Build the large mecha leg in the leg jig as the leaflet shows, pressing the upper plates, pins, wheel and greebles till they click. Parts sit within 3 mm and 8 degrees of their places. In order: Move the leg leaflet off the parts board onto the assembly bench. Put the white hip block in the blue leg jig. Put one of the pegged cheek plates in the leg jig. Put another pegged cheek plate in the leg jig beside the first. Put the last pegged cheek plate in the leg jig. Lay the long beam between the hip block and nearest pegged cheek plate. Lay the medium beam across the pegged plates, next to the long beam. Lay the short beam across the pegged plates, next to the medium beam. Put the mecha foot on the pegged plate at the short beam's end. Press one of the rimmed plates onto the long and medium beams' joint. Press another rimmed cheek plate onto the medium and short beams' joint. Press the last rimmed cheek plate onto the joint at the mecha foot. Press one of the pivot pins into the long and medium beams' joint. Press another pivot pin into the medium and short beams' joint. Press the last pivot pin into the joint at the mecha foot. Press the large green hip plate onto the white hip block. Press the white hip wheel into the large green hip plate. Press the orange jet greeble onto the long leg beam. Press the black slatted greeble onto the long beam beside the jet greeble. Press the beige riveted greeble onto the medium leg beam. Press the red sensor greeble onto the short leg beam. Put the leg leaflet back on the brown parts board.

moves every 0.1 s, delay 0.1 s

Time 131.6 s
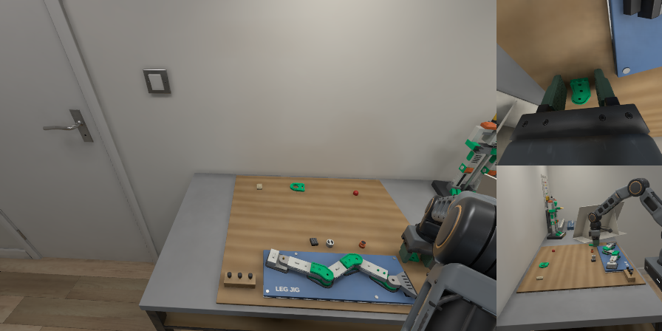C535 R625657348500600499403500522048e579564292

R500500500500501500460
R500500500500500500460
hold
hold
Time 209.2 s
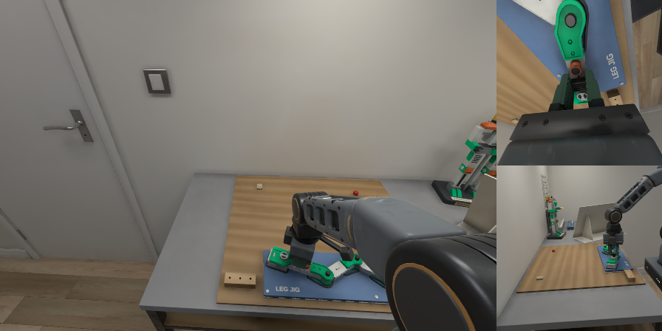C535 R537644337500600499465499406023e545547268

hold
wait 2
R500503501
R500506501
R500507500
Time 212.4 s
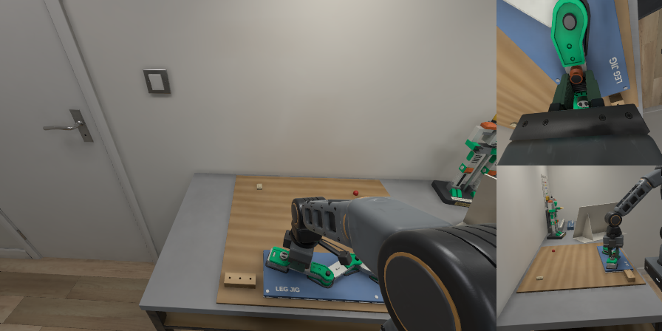C535 R537648337499600499465499406023e545547270

hold
hold
hold
hold
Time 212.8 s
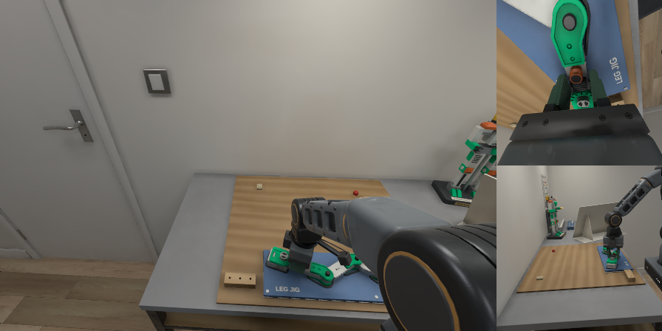C535 R537648337499600499465499406036e545547270

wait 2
R500491500
R500481502500499500506
R497472512502493500500
R494470525503485499500
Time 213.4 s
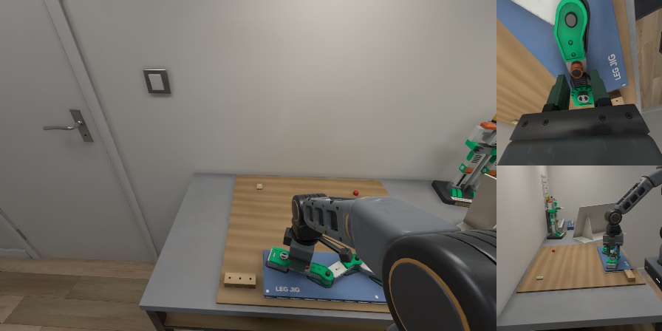C535 R537645337499600499465499406036e545547268

R491480539505477499500
R488493550507470498500
R486500556508467497500
R486502556508467496500
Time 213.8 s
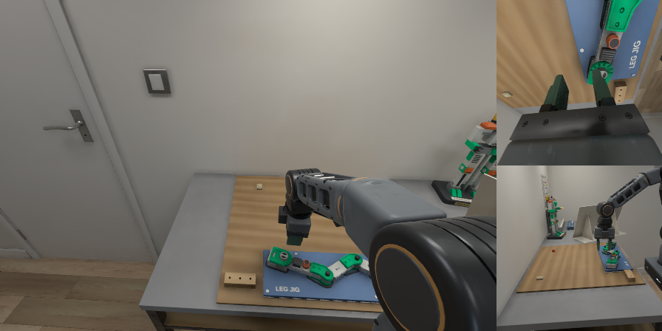C535 R533635353500600507498507400042e544548274

R487502555508467495500
R487501556508467495500
R486501557508467494500
R486501556508468493500
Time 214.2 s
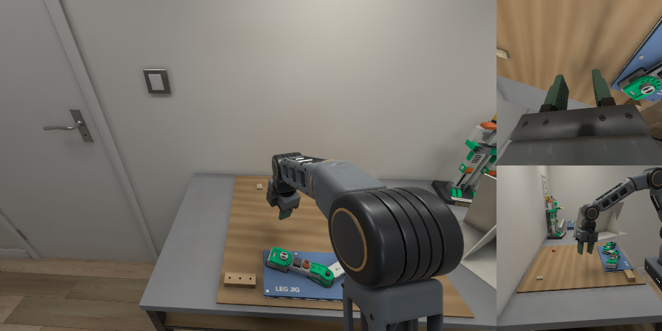C535 R526635378500598518547516413042e541555291

R487501555509468491500
R487501556509468490500
R486502556508469490500
R487502555508469489500
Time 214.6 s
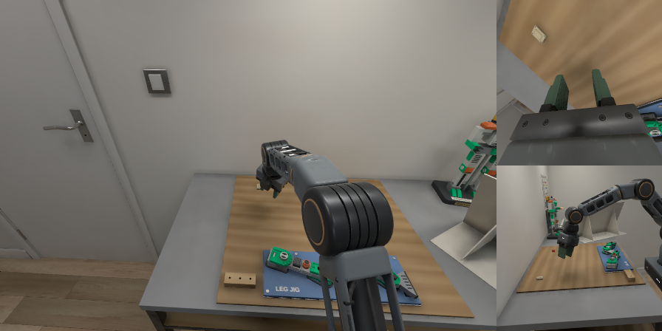C535 R520635402500596530584516448042e537567307

R488504550508472489500
R489505545507475490500
R492513536506481492500
R495525524504488495500
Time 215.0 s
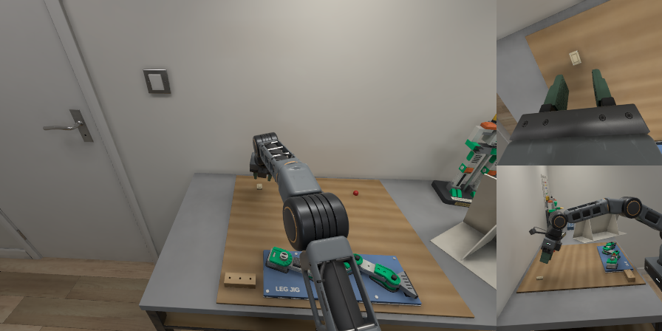C535 R514636424500592539599505489042e533587322

R497529513503494498500
R499526507
R500519503
R500511501500500500500
